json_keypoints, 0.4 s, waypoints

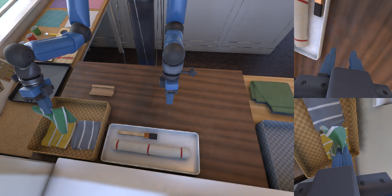R 668 -281 1030, 44 0 -90, 90 -1 44, 3. L 537 207 956, 25 0 -97, -96 -9 -25, 34. Base. Camera 862 179 1540, -48 -11 -87, -11 99 -6
{"right": {"points": [615.8, -281.5, 1138.2, 657.7, -280.8, 1025.2, 678.7, -281.1, 1035.3]}, "left": {"points": [506.2, 206.2, 1072.5, 510.8, 204.2, 949.6, 562.8, 209.3, 963.3]}, "base": [0.0, 0.0, 0.000]}

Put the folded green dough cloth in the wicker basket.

{"right": {"points": [707.4, -331.4, 1114.6, 756.6, -330.8, 1004.6, 774.8, -331.1, 1014.7]}, "left": {"points": [506.3, 206.3, 1072.4, 510.8, 204.3, 949.5, 562.8, 209.4, 963.2]}, "base": [0.1, 0.0, 0.000]}
